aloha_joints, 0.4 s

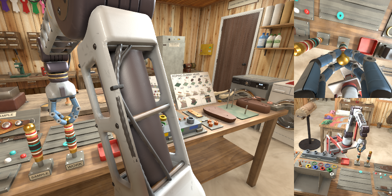R joints 15 15 91 0 74 96, 818 -134 214, 0 0 -100, -35 -94 0, 6, tips 19 -11 146, 18 11 146, -18 11 146, -18 -11 145. Torso joints 313. Base. Camera 291 111 468, 51 -80 -33, -84 -54 0
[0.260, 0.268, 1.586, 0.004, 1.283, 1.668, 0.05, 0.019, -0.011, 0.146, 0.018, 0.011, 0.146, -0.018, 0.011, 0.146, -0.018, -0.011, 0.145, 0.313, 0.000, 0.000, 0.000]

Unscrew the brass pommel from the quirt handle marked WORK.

[0.261, 0.266, 1.585, 0.007, 1.283, 0.707, 0.00, 0.018, -0.005, 0.142, 0.018, -0.002, 0.140, -0.018, 0.000, 0.141, -0.018, -0.001, 0.141, 0.313, 0.000, 0.000, 0.000]
